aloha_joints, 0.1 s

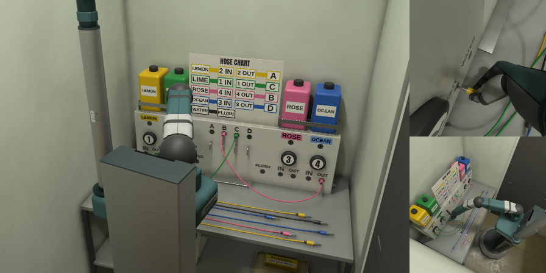R joints -29 75 70 17 127, 642 337 70, 28 70 -65, 7 -69 -72, 4, tips 14 33 125, 16 57 126, 7 45 62. Torso joints 820. Base. Camera -816 -519 1072, 80 39 -45, 45 -89 1
[-0.498, 1.312, 1.221, 0.304, 2.209, 0.04, 0.014, 0.033, 0.125, 0.016, 0.057, 0.126, 0.007, 0.045, 0.062, 0.820, 0.000, 0.000, 0.000]

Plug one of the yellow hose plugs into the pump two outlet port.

[-0.498, 1.314, 1.199, 0.323, 2.209, 0.00, 0.017, 0.049, 0.120, 0.019, 0.042, 0.121, 0.007, 0.045, 0.062, 0.820, 0.000, 0.000, 0.000]
